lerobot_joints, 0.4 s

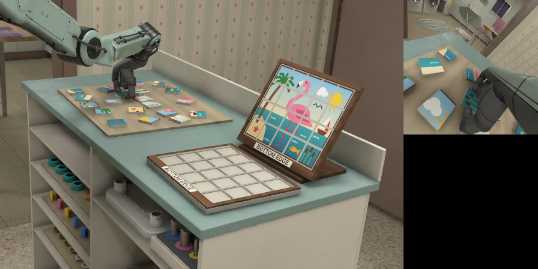R joints -56 51 42 32 -73 -62, 391 668 10, 0 0 -100, -41 91 0, 31, tips 21 22 131, 21 91 133, 8 53 90, -13 48 80. Torso joints 638. Base. Camera 377 -1286 611, 14 93 -35, 99 -12 7
{"j1.pos": -56.1, "j2.pos": 50.6, "j3.pos": 41.5, "j4.pos": 32.3, "j5.pos": -73.4, "j6.pos": -62.4, "grip.pos": 27, "thumb_x.pos": 21.1, "thumb_y.pos": 21.6, "thumb_z.pos": 130.8, "index_x.pos": 21.5, "index_y.pos": 91.4, "index_z.pos": 132.6, "middle_x.pos": 7.8, "middle_y.pos": 52.6, "middle_z.pos": 89.6, "ring_x.pos": -13.2, "ring_y.pos": 48.1, "ring_z.pos": 80.2, "t1.pos": 638.3, "forward.pos": 0.0, "left.pos": 0.0, "turn_left.pos": 0.0}

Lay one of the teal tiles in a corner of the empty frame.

{"j1.pos": -56.1, "j2.pos": 50.6, "j3.pos": 41.7, "j4.pos": 32.2, "j5.pos": -73.5, "j6.pos": -62.3, "grip.pos": 24, "thumb_x.pos": 21.8, "thumb_y.pos": 24.4, "thumb_z.pos": 129.7, "index_x.pos": 22.1, "index_y.pos": 88.5, "index_z.pos": 131.1, "middle_x.pos": 7.6, "middle_y.pos": 52.2, "middle_z.pos": 89.7, "ring_x.pos": -13.2, "ring_y.pos": 48.1, "ring_z.pos": 79.2, "t1.pos": 638.3, "forward.pos": 0.1, "left.pos": 0.0, "turn_left.pos": 0.0}
